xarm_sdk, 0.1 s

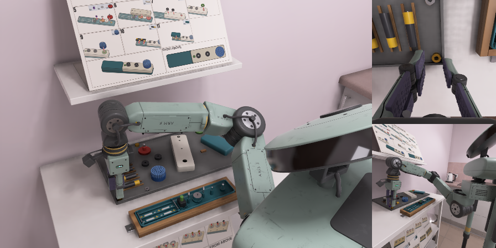R 667 70 908, 6 1 -100, -91 42 -5, 28. Base. Camera 38 475 1611, 56 -62 -55, -73 -68 1
arm.set_servo_cartesian([667.0, 70.3, 907.8, -177.2, 1.8, -114.8])
arm.set_gripper_position(200)
base.move(0.0, 0.0, 0.0)

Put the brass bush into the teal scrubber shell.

arm.set_servo_cartesian([666.0, 70.4, 906.8, -177.0, 1.8, -114.8])
arm.set_gripper_position(179)
base.move(0.0, 0.1, 0.0)
